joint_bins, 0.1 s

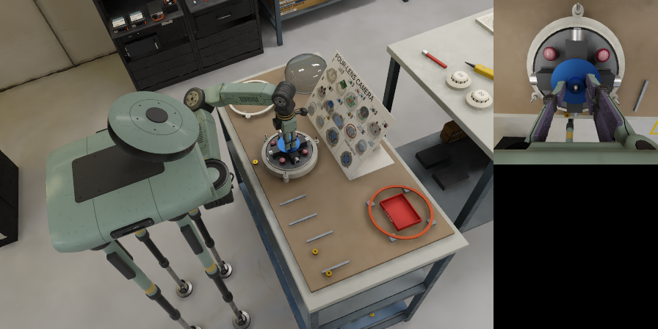R joints -85 107 61 121 60 104 -46, 554 120 113, 0 0 -100, 3 -100 0, 35. Torso joints 596. Base. Camera 236 -816 1312, 9 60 -80, 93 -33 -14

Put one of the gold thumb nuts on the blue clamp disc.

129 131 125 123 125 131 128 74 128 128 128 128
